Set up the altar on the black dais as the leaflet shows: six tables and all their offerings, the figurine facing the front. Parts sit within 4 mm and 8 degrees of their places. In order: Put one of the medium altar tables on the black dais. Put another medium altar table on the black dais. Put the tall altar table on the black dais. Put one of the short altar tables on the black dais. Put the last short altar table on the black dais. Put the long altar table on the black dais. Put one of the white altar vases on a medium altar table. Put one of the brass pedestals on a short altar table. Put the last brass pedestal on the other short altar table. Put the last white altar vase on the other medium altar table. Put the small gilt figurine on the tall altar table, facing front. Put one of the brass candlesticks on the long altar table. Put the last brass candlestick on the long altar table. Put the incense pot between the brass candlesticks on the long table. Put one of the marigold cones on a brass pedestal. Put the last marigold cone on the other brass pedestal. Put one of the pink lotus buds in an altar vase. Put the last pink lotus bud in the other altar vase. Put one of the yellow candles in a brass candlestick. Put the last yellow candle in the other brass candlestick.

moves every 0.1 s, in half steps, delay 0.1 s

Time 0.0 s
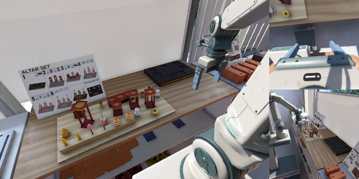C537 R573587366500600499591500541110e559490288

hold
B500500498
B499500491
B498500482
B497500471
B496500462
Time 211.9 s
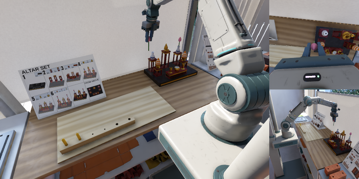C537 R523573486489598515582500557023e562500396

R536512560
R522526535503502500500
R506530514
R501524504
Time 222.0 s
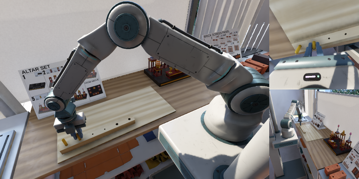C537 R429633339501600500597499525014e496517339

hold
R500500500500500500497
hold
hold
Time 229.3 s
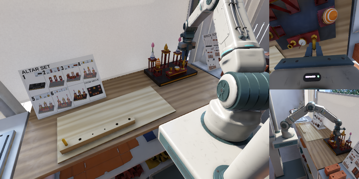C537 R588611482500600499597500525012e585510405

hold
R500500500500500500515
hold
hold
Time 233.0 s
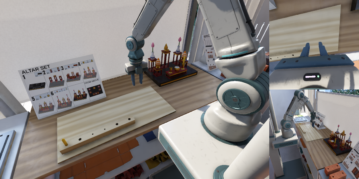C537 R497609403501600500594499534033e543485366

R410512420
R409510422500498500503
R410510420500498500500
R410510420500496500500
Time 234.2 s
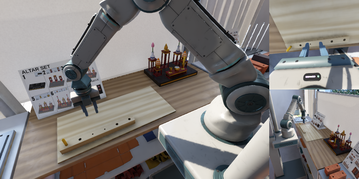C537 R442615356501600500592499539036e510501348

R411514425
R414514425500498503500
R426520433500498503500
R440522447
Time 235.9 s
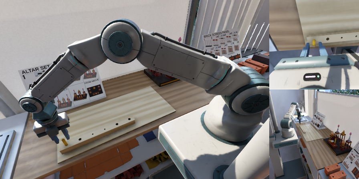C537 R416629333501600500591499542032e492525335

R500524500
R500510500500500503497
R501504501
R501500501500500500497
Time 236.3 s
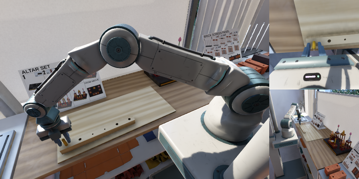C537 R416634333500600500591500542026e490528335

hold
R500500500500500500497
hold
R500498500500500500497
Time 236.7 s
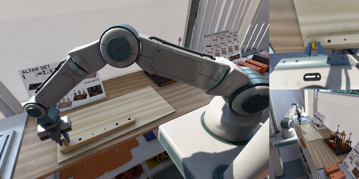C537 R416634333501600500591499542020e490528335

hold
R500500500500500500497
hold
R500500500500500500497
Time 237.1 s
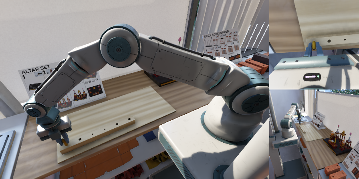C537 R416634333501600500591499542014e490528335

hold
R500500500500500500497
hold
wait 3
R500484500
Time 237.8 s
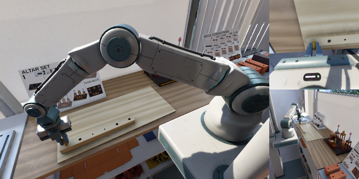C537 R416634333501600500591499542011e490528335

R500468500
R500454500
R506450503
R519452515
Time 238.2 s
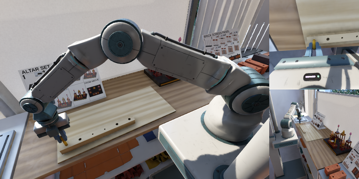C537 R416627333501600500591499542011e492525335

R536454535
R559462557
R574470573
R584478580e554436550
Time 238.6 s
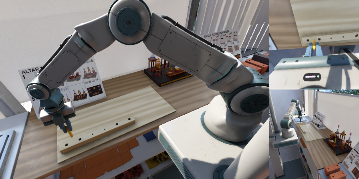C537 R424619341500600500591500542011e497515338

R587482582
R587484582
R587484582
R587486582
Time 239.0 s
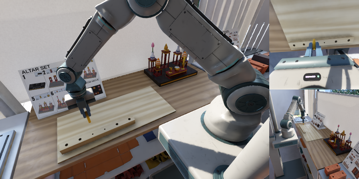C537 R442615357500600500591500542011e509502348

R586486584
R587486582
R587484582
R587484582
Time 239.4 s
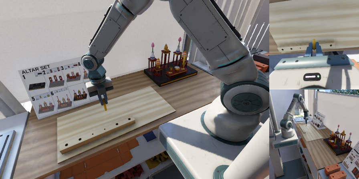C537 R459612374500600500591500542011e520494355

R589484584
R587486582
R586486584
R586486584
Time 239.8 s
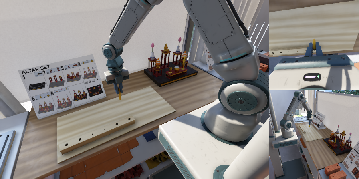C537 R477609390500600500591500542011e532489362

R589486584
R587486582
R587486582
R587484582
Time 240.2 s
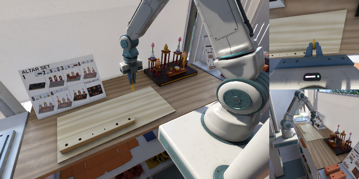C537 R494606407500600499591500542011e542486367

R587484582
R587484582
R587486582
R589486584
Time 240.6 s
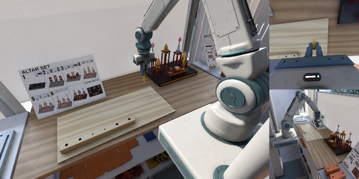C537 R512603423500600499591500542011e552485372

R589486584
R589486581
R586486581
R587486582
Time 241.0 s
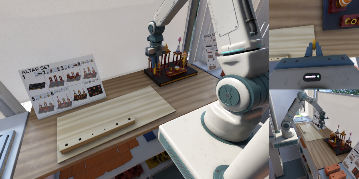C537 R530600440500600499591500542011e560486378

R587486582
R587488582
R587490582e542528543
R584498580
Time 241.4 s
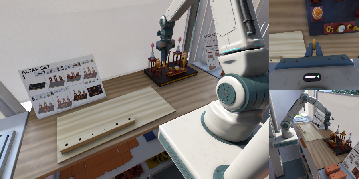C537 R549597459500600499591501542011e569491388

R579506571
R554520550
R531532531
R511534514
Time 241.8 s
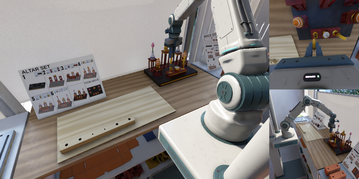C537 R561600469500600499591501542011e574496394

R504528504
R500516497499500499500
hold
hold
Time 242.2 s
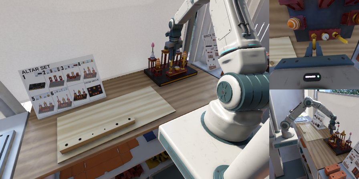C537 R562605470500600498591501542011e574499397

hold
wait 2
R500510500
R501518499
R500520500
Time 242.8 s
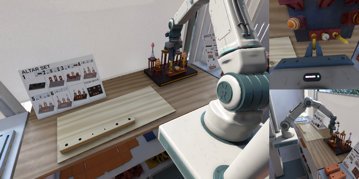C537 R562606470500600498591500542011e574499397

R500512500
R500508500
R500506500
R500504500
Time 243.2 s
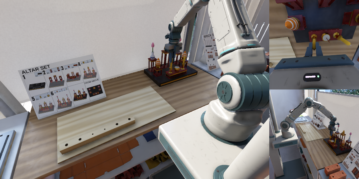C537 R562608470500600498591500542011e574501398

hold
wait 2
R500500500
R500506500
R500512500
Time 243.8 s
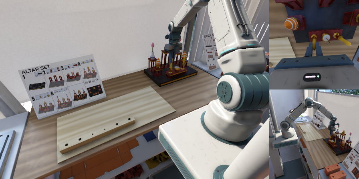C537 R562609470500600498591500542011e574501399

R500514500
R500510500
hold
R500502500
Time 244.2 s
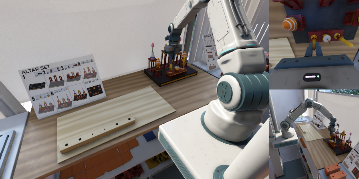C537 R562611470500600498591500542011e574502399

hold
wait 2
R500500500500500500515
hold
hold
